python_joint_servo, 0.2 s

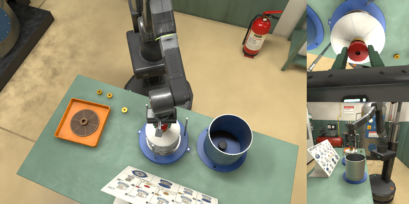R joints -1 33 87 0 61 -166, 541 -56 211, 0 0 -100, -22 -98 0, 44. Torso joints 466. Base. Camera 917 -111 1170, -45 4 -89, 20 98 -6
arm.servo_j([-0.019, 0.571, 1.513, 0.001, 1.059, -2.904])
arm.gripper.move(0.044)
torso.move(0.466)
base.move(0.000, 0.000, 0.000)

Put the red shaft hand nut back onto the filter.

arm.servo_j([-0.019, 0.578, 1.519, 0.001, 1.048, -2.903])
arm.gripper.move(0.030)
